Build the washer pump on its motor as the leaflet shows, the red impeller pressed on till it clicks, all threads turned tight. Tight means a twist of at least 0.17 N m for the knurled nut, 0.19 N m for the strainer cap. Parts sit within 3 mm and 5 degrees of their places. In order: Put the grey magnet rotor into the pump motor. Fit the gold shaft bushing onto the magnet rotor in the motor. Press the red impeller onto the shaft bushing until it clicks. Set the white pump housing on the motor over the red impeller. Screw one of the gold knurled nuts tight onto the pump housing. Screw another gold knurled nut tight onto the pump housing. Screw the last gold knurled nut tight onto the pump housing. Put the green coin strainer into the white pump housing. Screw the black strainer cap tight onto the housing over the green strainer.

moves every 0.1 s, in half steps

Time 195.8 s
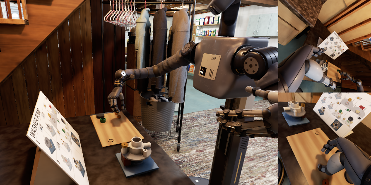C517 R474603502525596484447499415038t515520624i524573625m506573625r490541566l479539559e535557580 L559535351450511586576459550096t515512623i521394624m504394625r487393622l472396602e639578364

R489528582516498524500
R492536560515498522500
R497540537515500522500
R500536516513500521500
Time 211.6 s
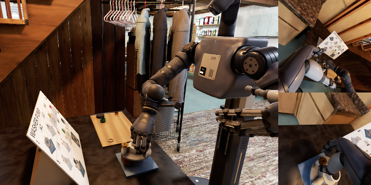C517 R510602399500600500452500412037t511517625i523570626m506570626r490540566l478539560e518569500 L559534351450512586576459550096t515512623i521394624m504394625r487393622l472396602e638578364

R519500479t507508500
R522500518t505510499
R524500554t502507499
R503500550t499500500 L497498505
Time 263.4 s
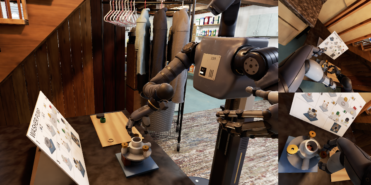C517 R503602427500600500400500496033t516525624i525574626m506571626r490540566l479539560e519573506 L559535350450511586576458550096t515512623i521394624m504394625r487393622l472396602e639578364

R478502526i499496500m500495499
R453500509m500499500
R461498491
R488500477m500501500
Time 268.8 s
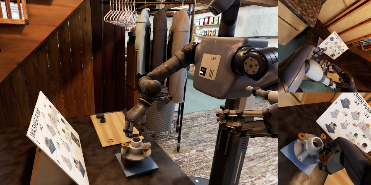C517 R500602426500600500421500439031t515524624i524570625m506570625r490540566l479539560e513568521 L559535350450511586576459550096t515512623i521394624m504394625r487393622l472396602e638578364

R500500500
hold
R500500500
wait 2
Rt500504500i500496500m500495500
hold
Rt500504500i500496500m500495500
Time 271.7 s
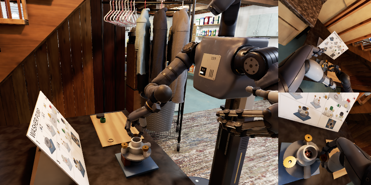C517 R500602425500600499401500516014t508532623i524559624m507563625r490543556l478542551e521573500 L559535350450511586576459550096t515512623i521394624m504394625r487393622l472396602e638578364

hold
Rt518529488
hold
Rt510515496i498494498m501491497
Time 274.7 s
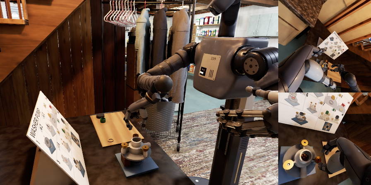C517 R500592425500600500401500517032t514523624i523569625m506571626r491540566l479539560e511558498 L559535350450511586576459550096t515512623i521394624m504394625r487393622l472396602e638578364

R500514500500470500500e478476529
R498520503500458500500e476480544
R498522503500452500500e482490550
R500524504498452499500e487494550
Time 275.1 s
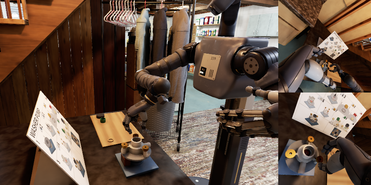C517 R499597425500600500401500484032t515523624i523569625m506571626r491540566l479539560e506555506 L559535351450511586576459550096t515512623i521394624m504394625r487393622l472396602e639578364

R501522503498452499500e491500551
R499522502500452500500e497508549
R498522503500452500500
R498518503498464499500
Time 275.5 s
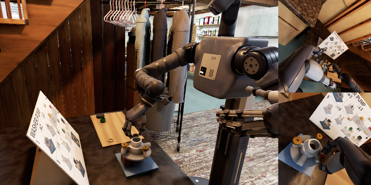C517 R499602426500600501413500451032t515523624i523569625m506571626r491540566l479539560e505555517 L559535350450511586576459550096t515512623i521394624m504394625r487393622l472396602e639578364

R499508502497484501500
hold
R500498500500500500500
hold
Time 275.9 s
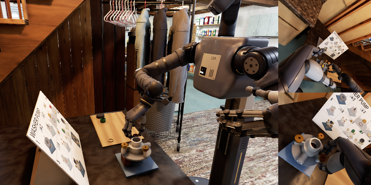C517 R499602425500600500415500447032t515523624i523569625m506571626r491540566l479539560e505555519 L560535350450511586576459550096t515512623i521394624m504394625r487393622l472396602e639578364

hold
R503500499
hold
hold
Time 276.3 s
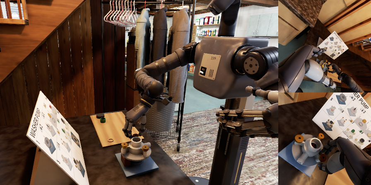C517 R499602425500600500415500448032t515523624i523569625m506571626r491540566l479539560e505555519 L559535351450511586576459550096t515512623i521394624m504394625r487393622l472396602e639578364

hold
Rt500505500i500497501m500495500
hold
Rt500505500i500496500m500494500
Rt500505500i500493500m500494500
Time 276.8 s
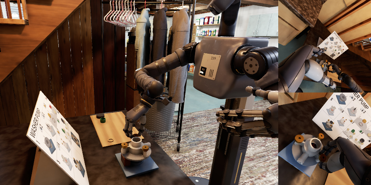C517 R499602425500600500415500448023t515527625i523566626m506565626r491540566l479539560e505555519 L559535351450511586576459550096t515512623i521394624m504394625r487393622l472396602e639578364

Rt501500500m500494500
R500500500t500499500i500494500m500494500
Rt501506499i500496499m500497499
Rt502520494i499492497m500492496r500500498l500500498
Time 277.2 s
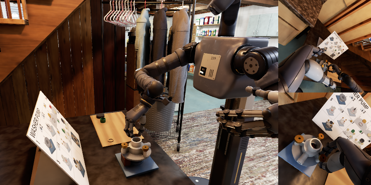C517 R499602425500600500415500448019t515527625i524561626m506561626r491540566l479539560e505555519 L559535350450511586576459550096t515512623i521394624m504394625r487393622l472396602e639578364

Rt503531489i498487495m500488493r500500497
Rt503533486i498486494m499486492l501500497
R500500500500508500500t503531487i497485494m499484492r499500497
R500498500500522500500r499500497l501501498
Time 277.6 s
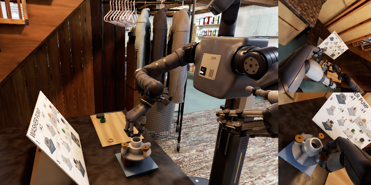C517 R500602425500600500414500448015t515531624i524560625m505561625r491540563l479539557e505555518 L559535351450511586576459550096t515512623i521394624m504394625r487393622l472396602e639578364

R501498498500534500500m500485493r500500497l500500498
R499498497500536500500i497484494r500500497l500500498
R498498499500536500500
R500498500500538500500t507530488i498486495r500501497l500501498e509506466
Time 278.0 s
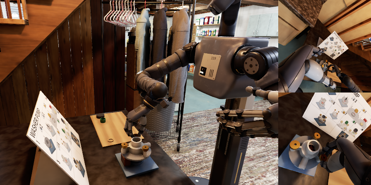C517 R500602425500600500405500470014t511531624i524559625m505561625r490540560l479540554e508559512 L559535350450511586576459550096t515512623i521394624m504394625r487393622l472396602e639578364

R500498500500538500500
R500498500502536501500t511530488l500501498
R500498500502536501500
R500498500500538500500t514530488i496488495m500483492r500501499
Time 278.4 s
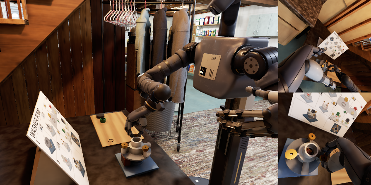C517 R500602425500600500400500501012t507532623i525557625m506562625r490541557l478541552e510560504 L559535350450511586576459550096t515512623i521394624m504394625r487393622l472396602e639578364

R500498500500530500500
Rt517530488l500501499
Rt519530487m498482491r499501499
hold
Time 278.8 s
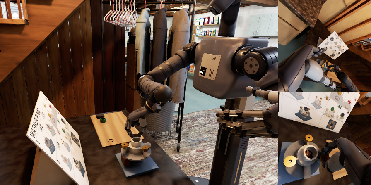C517 R500602425500600500401500514012t506532623i524557625m507562626r490542556l478542551e512562501 L559535350450511586576459550096t515512623i521394624m504394625r487393622l472396602e639578364

Rt520531487
Rt511516496i498494498m500491496
Rt499500500i500499500m501500500r501500500
Rt499499500i500501500m501501500
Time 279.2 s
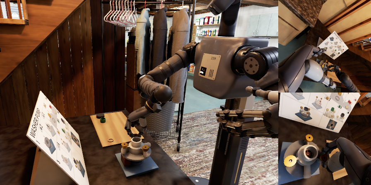C517 R500602424500600500401500513014t506531623i525558625m505563626r490543556l478542551e512562501 L559535350450511586576459550096t515512623i521394624m504394625r487393622l472396602e639578364

Rt500498500i500503500m501502500
Rt501497500i500504500m501503500
Rt504493500i500509500m500507500r499499502l500499502
Rt506493501i500511500r500497503l501498503
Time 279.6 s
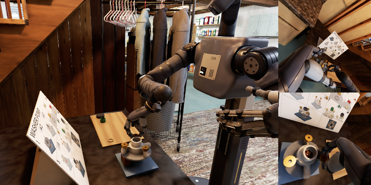C517 R500602425500600500401500514023t506527623i525563625m506567626r490542556l478542551e512561501 L559535351450511586576459550096t515512623i521394624m504394625r487393622l472396602e638578364

Rt507496501i499508500m500503499r500498506l501498506
Ri499503500r500499504l500499503
Rt504501500r500500503
Rr500500502l500500502
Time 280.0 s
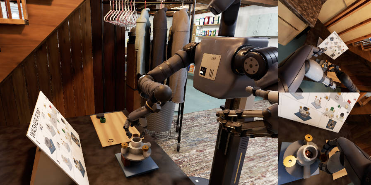C517 R500602425500600500401500514032t514524624i524570625m506570625r490540562l478540556e512562501 L559535350450511586576459550096t515512623i521394624m504394625r487393622l472396602e638578364

Rr500500502
Rr500500502
Rr500500502l500500502
Rr500500502
R500496500
R500488500l501500501
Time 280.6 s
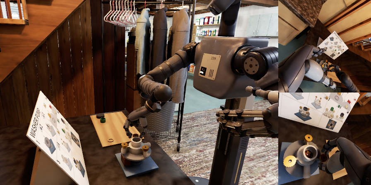C517 R500601425500600500401500514031t515524624i524570625m506570625r490540566l478540559e512561501 L559535350450511586576459550096t515512623i521394624m504394625r487393622l472396602e639578364

R500478500
R500468500e486476496
R497462501e480462495
R499464502e479458497
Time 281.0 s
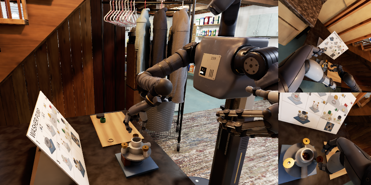C517 R499594425500600500401500514031t515524624i524570625m506570625r490540566l479539560e509557500 L559535350450511586576459550096t515512623i521394624m504394625r487393622l472396602e639578364

R500474500e483468497
R500488500e492484498
hold
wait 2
Rt500499501i499501501m500499500
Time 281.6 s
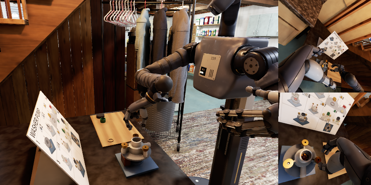C517 R500592425500600500401500514031t515524624i524570625m506570625r490540566l479539560e507552500 L559535350450511586576459550096t515512623i521394624m504394625r487393622l472396602e639578364

Rt500491502i498510503m499492496
Rt500479502i496521502m499476477
Rt501472499i494529498m499476462
Rt501474497i495524496m502486462
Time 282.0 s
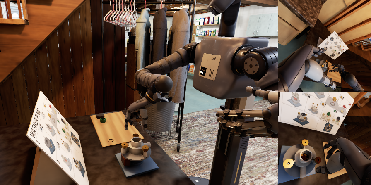C517 R500592425500600500401500514050t515504626i520592627m505547601r490540566l479539560e507552500 L559535350450511586576459550096t515512623i521394624m504394625r487393622l472396602e639578364

Ri495514496m501498476
Rt500492498m500499489
Rm500499494
hold
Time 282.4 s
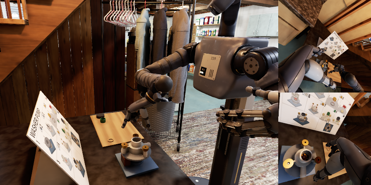C517 R500592425500600500401500514070t515488623i515603625m506544576r490540566l479539560e507552500 L559535350450511586576459550096t515512623i521394624m504394625r487393622l472396602e639578364

R495500509496502500500t500507501i500492501
R487502527490504501500t500511501i500488501e484490539
R476506549485504503500t500514501e477486567
R465510568480506502500t500512500i500496498e482498594
